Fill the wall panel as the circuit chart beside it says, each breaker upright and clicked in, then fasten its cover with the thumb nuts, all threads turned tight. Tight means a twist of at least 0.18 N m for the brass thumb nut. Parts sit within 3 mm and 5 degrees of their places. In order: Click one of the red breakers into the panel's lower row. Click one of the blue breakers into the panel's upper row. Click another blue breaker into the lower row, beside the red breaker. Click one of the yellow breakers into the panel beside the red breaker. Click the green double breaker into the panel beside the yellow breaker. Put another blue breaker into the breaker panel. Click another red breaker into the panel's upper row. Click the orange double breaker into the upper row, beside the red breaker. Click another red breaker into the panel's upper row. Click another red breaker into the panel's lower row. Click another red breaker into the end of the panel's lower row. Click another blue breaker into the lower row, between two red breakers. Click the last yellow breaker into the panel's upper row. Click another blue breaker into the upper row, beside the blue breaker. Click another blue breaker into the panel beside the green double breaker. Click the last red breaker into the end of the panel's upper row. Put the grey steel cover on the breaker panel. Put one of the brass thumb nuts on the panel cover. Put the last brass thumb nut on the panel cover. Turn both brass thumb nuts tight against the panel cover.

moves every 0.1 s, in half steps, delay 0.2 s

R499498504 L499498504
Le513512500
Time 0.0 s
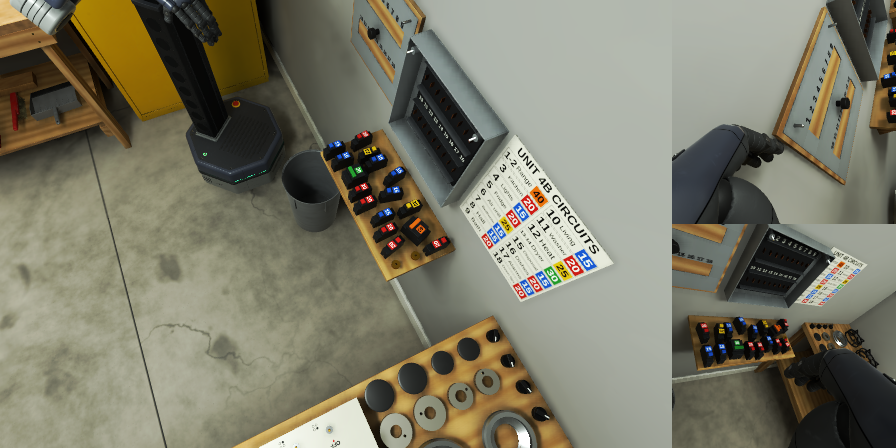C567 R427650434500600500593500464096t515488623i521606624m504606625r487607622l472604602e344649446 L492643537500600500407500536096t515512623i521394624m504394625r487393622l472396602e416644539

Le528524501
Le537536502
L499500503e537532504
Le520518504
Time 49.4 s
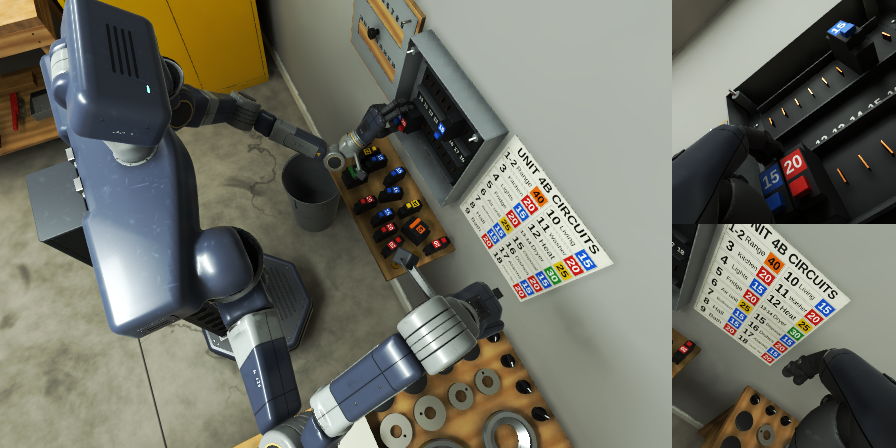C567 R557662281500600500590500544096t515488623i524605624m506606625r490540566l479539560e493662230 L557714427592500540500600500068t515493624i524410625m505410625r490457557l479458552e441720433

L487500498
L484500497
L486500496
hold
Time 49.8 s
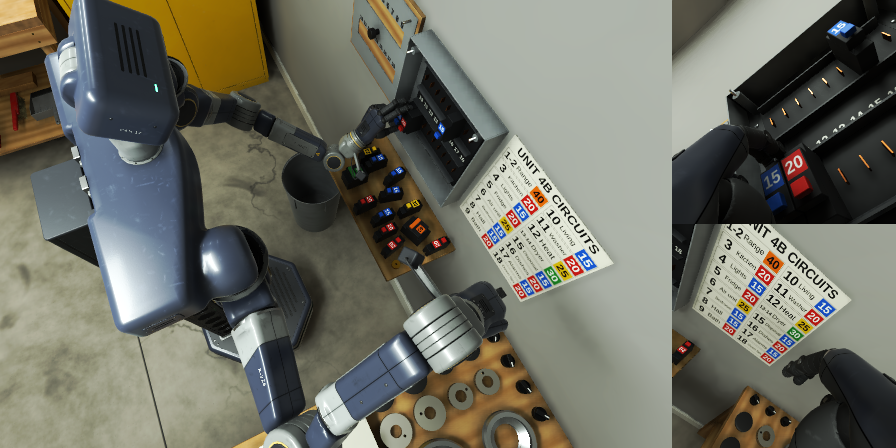C567 R559663282500600500590500544096t515488623i524605624m506606625r490540566l479539560e493662230 L557715427592500540500600500068t515493624i524410625m506410625r490457557l479458552e440720434

hold
hold
hold
L489500498t504448485i498527498m500525495
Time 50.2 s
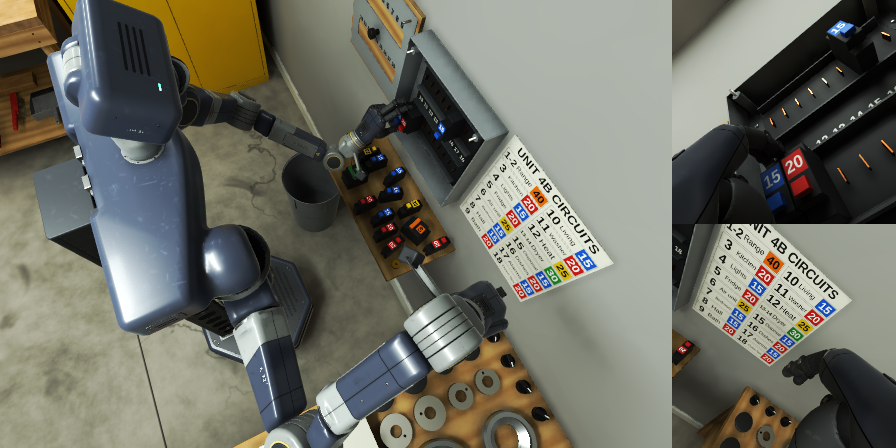C567 R559663282500600500590500544096t515488623i524605624m506606625r490540566l479539560e493662230 L557715427592500540500600500068t515493624i524410625m506410625r490457557l479458552e439721434

L491500499t501481498i499509500m500509499
Lt500501500i500499500m500499500
L489500498t500502500i500498500m499498500
L478500493t500503499i500497500m499497500
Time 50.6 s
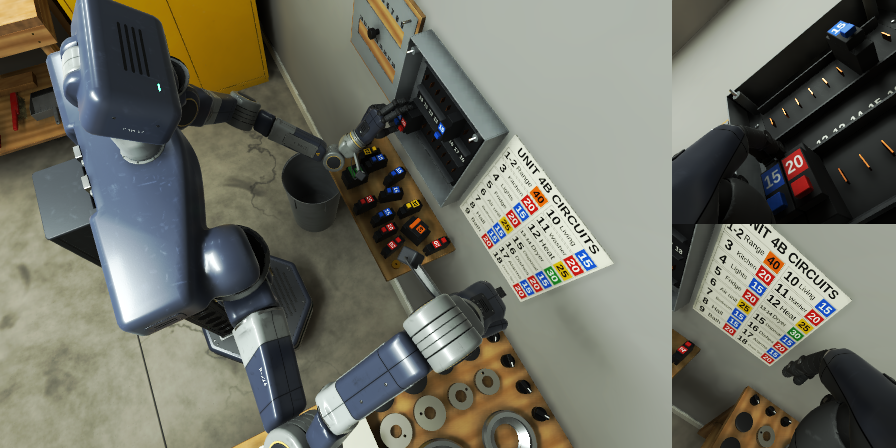C567 R558662282500600500590500544096t515488623i524605624m506606625r490540566l479539560e493662230 L557715427592500540500600500069t516494624i524409625m506409625r490457557l479458552e439721434

L466500487t500503499i500496500m500496500
L451502481499500503500t500513499i500488499m500488500r500500503l500500502
L439506477498500505500t500518499i500488499m501487500r500500504l501502505
L443514482494498513500t500514499m501491500r500501503l500501503
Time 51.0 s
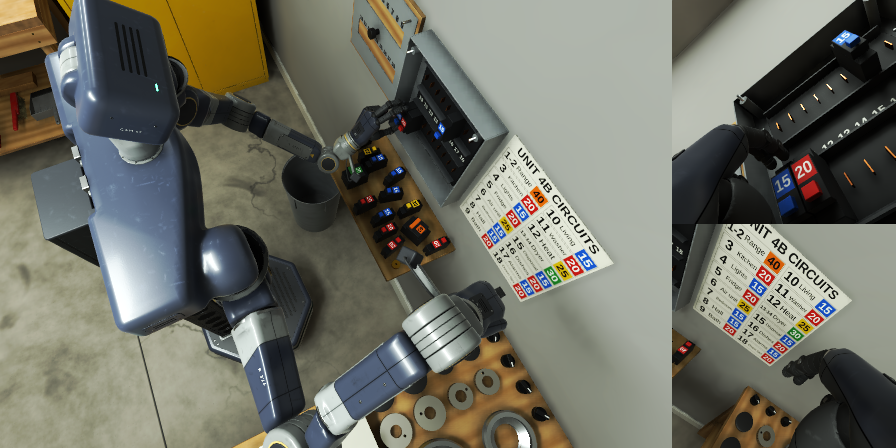C567 R558662282500600500590500544096t515488623i524605624m506606625r490540566l479539560e493662230 L552715425592501540499600500078t516497623i524405625m506405625r490457557l479458552e436722434

L454522490490496520500r500503504l501503504
L465526495488494525500t499500500r500502505l500502503
L470530500487494530500
L471534502485494531500r500500502l500500502e450518471
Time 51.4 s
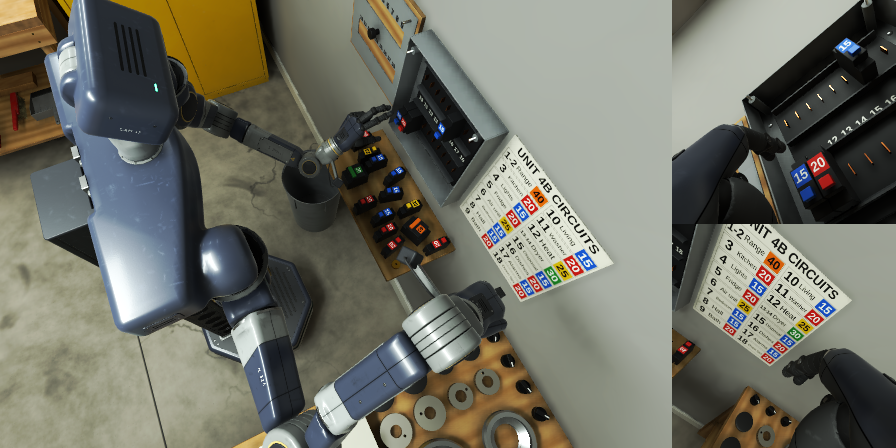C567 R558662282500600500590500544096t515488623i524605624m506606625r490540566l479539560e493662230 L541719421590514542487599494096t516513622i524395624m506394625r490459562l479461556e422727431

L471534502485494531500r500500502e455516469
L471532502485496531500r500500501e461512473
L473532503483496531500e469508479
L479532505486496532500l500500501e480504484
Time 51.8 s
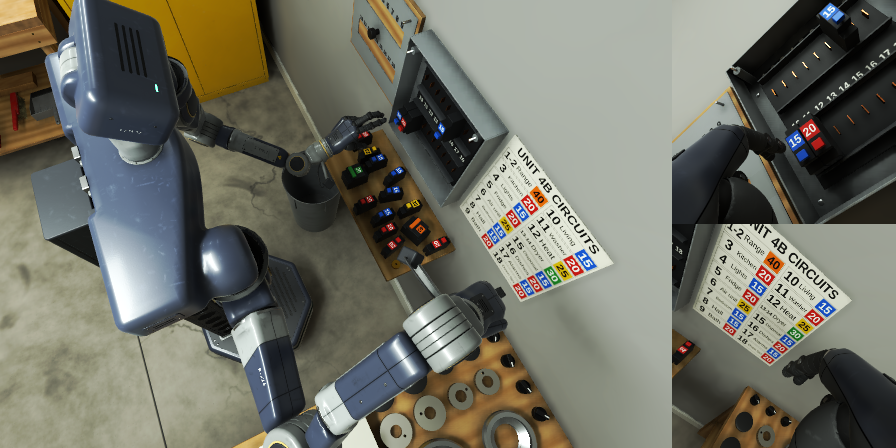C567 R558662282500600500590500544096t515488623i524605624m506606625r490540566l479539560e493662230 L535728422581539543465592483096t515513623i524395625m507394625r490460566l479461559e411730425

L486534509486500532500e489502491
L494534515485504531500
L503534520485508531500
L507534521486510532500
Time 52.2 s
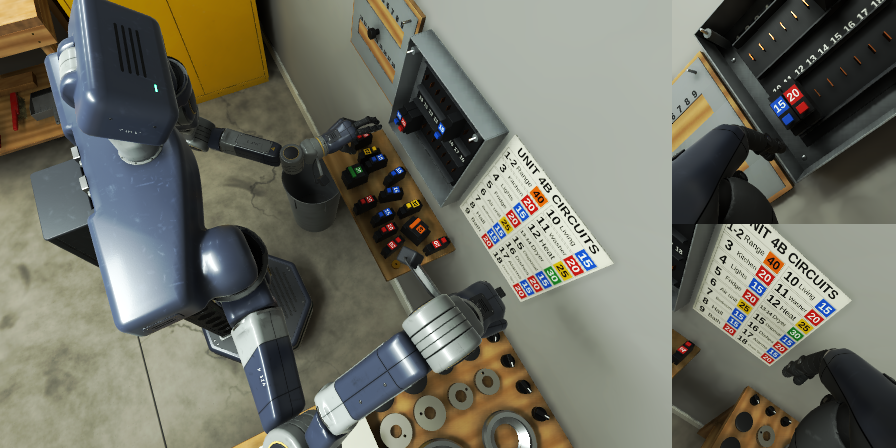C567 R558662282500600500590500544096t515488623i524605624m506606625r490540566l479539560e493662230 L531736423569562538444578472096t515513623i524395625m507394625r490460566l478461560e406731422

L509534520485510531500
L509534520485508531500
L507536521485508531500
L509534520485510531500
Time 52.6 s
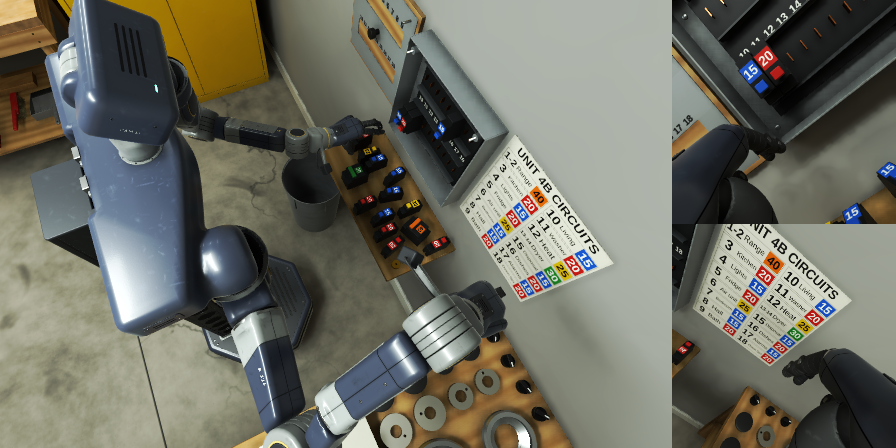C567 R558662282500600500590500544096t515488623i524605624m506606625r490540566l479539560e493662230 L533744427554580526426560469096t515513623i524395625m507394625r490460566l478461560e409729428

L509532520486508528500
L506522513488506521500
L503514508493504515500
L499506504496502508500
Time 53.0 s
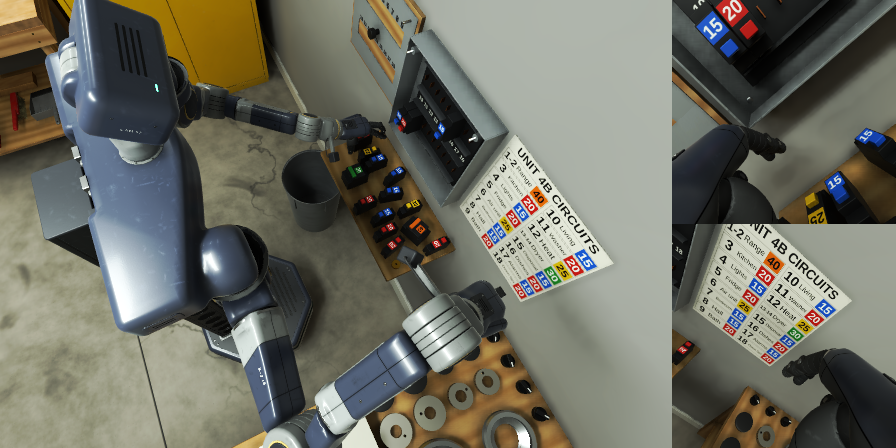C567 R558662282500600500590500544096t515488623i524605624m506606625r490540566l479539560e493662230 L535752430537592514413539470096t515513623i524395625m507394625r490460566l478461560e417720442

hold
hold
hold
hold
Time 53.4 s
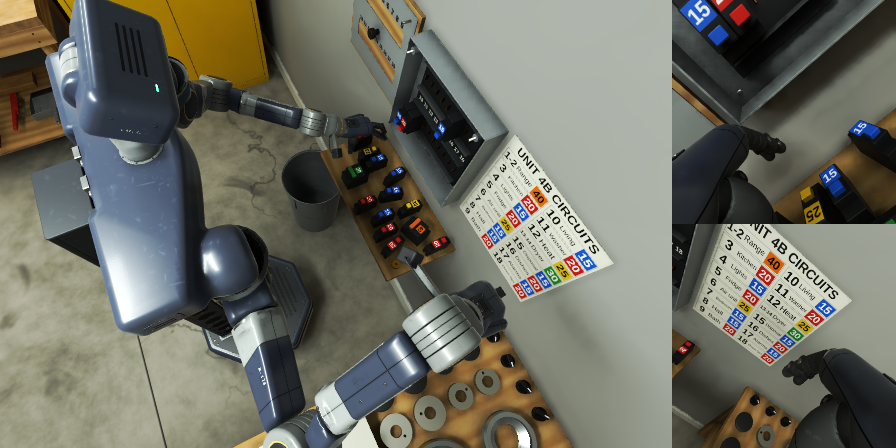C567 R558662282500600500590500544096t515488623i524605624m506606625r490540566l479539560e493662230 L535754431532594512411534470096t515513623i524395625m507394625r490460566l478461560e420716445

hold
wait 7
L508530506499502503500t500487502i499508501m500508500
L521560512495504510500t500483502i499513501m500512500e534490505
L524568513488502532500t500484501i500511500m500512500e571460522
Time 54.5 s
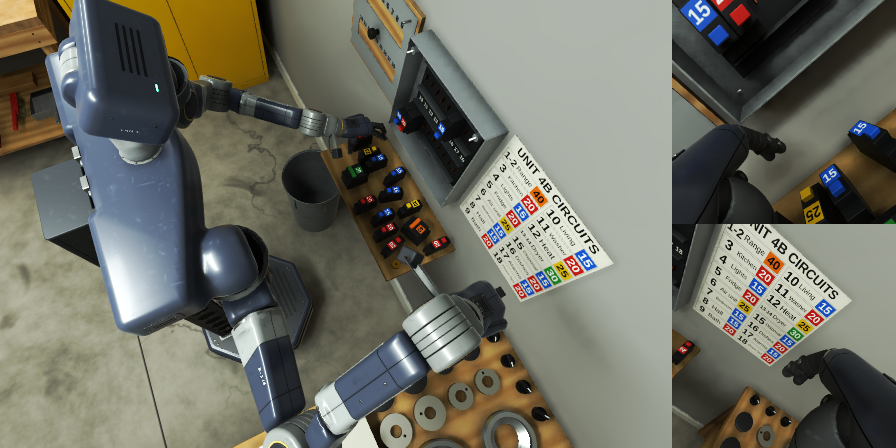C567 R558662282500600500590500544096t515488623i524605624m506606625r490540566l479539560e493662230 L535754431532594511411534470096t515512623i524395625m507394625r490460566l478461560e420716445

L521560512484500552500t500489500m500512500e598448519
L514540504485500543500t500497500i500506499m500510500e578466505
L504524499492500520500t501500500i500504500m500505500e537486498
L496512499498500505500t502477498i499509500m500508499r500500499l501499499
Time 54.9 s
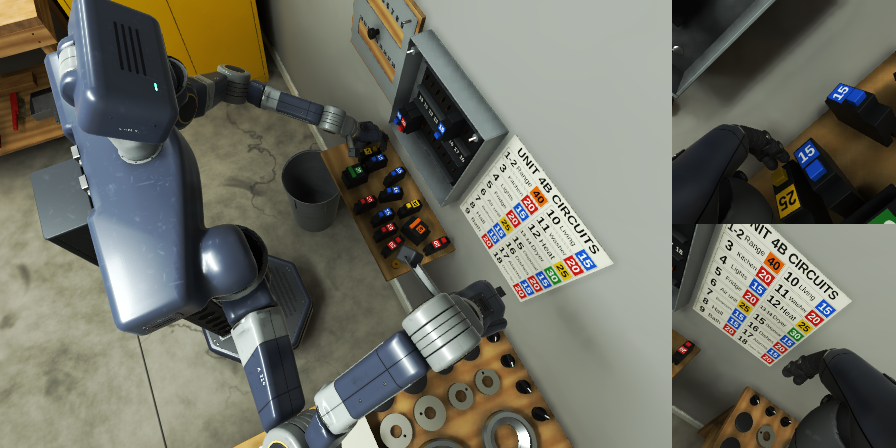C567 R558662282500600500590500544096t515488623i524605624m506606625r490540566l479539560e493662230 L539769433505600502405506470072t515495624i524408625m506408625r490460566l478461560e434710448

L494504500t504450489i499520500m499519497r500500497l501499498
Lt507431472i498532496m499530492l501500497
Lt506435474i498533496m499531492r500500497l501500497
Li498535495m499533492r500500497
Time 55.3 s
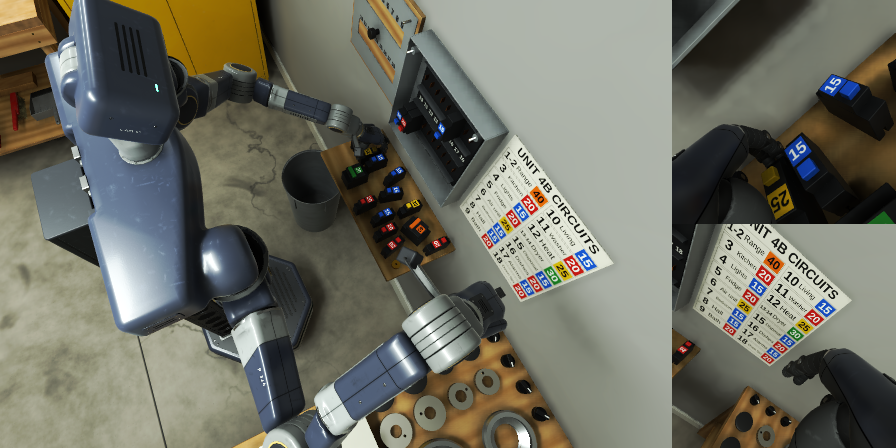C567 R558662282500600500590500544096t515488623i524605624m506606625r490540566l479539560e493662230 L539771433501600500405501470069t515493624i524409625m506410625r490460564l479461558e439708448

L497494499501500496500t507435472i498536494m499534491r500500497l500500498
L495482498503500490500t507434471i498536494r500500497l500500498
L493472498508500480500r500500497l500500498
L489466498509500471500l500499498
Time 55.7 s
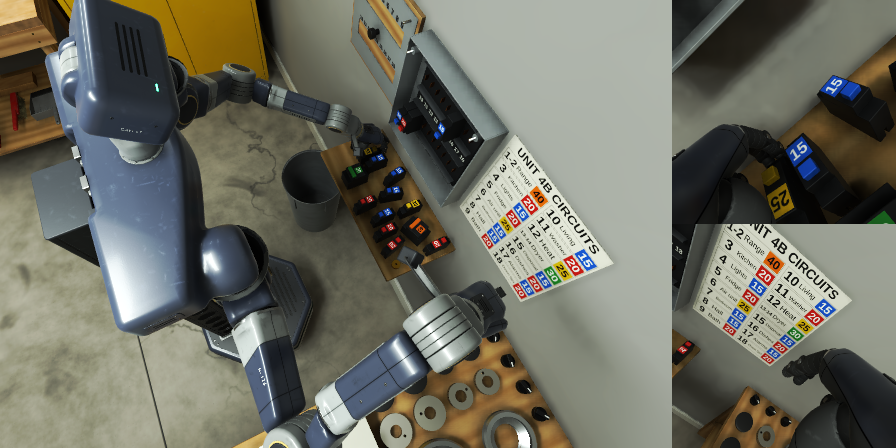C567 R559663282500600500590500544096t515488623i524605624m506606625r490540566l479539560e493662230 L539770433503600501405503469068t515493625i524410625m506410625r490460561l479461555e438708448

L483460495510500467500r500499497l500499498
L481454494510500469500
L478452491512504481500e458516494
L473452490517510494500r499499499l500499499e477492512
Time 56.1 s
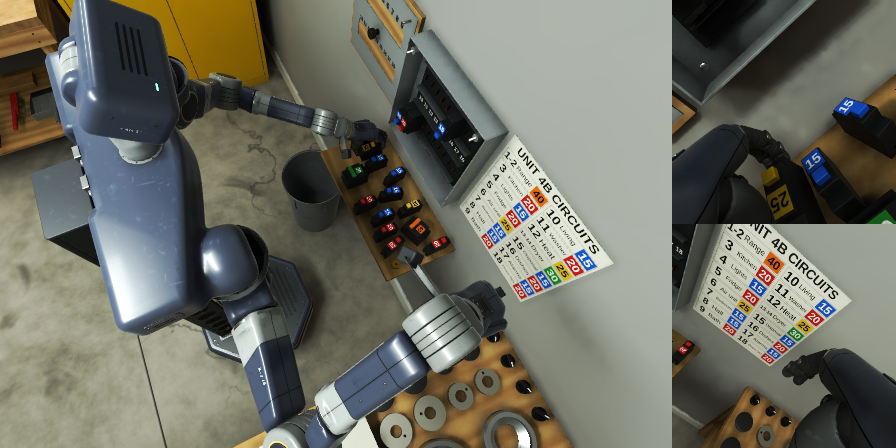C567 R558662282500600500590500544096t515488623i524605624m506606625r490540566l479539560e493662230 L538762432523597508408525470068t514493625i524411625m506410625r490460558l479460553e427714446

L470466493529516511500e500470530
L467486497543524525500e522452539
L467496497547530532500t509433470r500498499l500499499e536442543
L467496497548532534500e543438538
